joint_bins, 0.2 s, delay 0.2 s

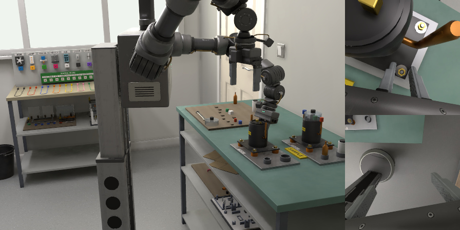R joints -28 139 49 131 -65 36 141, 389 -302 392, 0 0 -100, 50 -87 0, 110. L joints 89 15 -124 71 -58 30 -2, 537 170 53, -30 -17 -94, -50 87 0, 27. Torso joints 832. Base. Camera 202 -1598 666, -4 96 -28, 100 3 -3

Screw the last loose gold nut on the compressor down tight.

128 127 127 128 127 128 126 255 117 151 152 156 137 91 210 62 128 128 128 128
